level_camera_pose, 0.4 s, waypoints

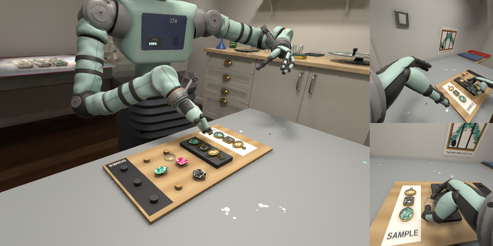R 79 271 563, 61 78 14, 22 0 -98, 12, tips 14 22 91, 14 55 92, 5 38 53. L 278 111 705, -67 60 -43, -46 13 88, 81, tips 13 10 103, 18 -89 104, 3 -89 105. Camera 316, 1 40 91, 100 -4 0
R520568391561578514522500402012t500500500i500500500m500500500 L569528426433560457454513588081t500500500i500500500m500500500

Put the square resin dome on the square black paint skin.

R519568384559579485474500403000t500506497i501493497 L569528426433560456454513588081
